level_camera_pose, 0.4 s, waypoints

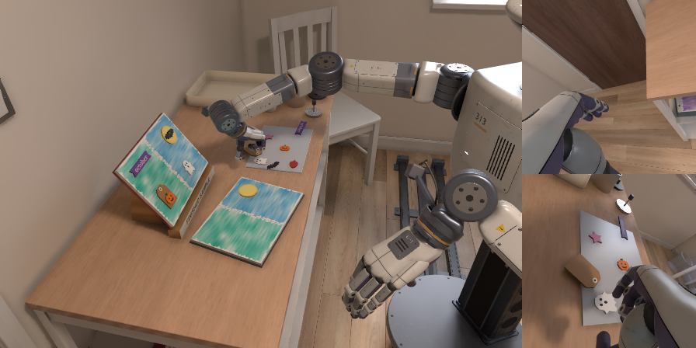R -67 768 1102, 0 100 0, 69 0 72, 30, tips 15 15 108, 16 78 108, 6 43 75, -10 40 66, -21 39 60. L 178 588 433, 0 100 0, 96 0 29, 96, tips 15 12 123, 21 -106 124, 4 -106 125, -13 -107 122, -28 -104 102. Base. Camera 813, -2 61 79, 100 4 0
R483692526500600500569500572030t500500500i500500500m500500500r500500500l500500500 L544647358500600500596500529096t500500500i500500500m500500500r500500500l500500500 B500500500

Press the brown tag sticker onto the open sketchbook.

R485693544500600500579500561030r500499499l500501500
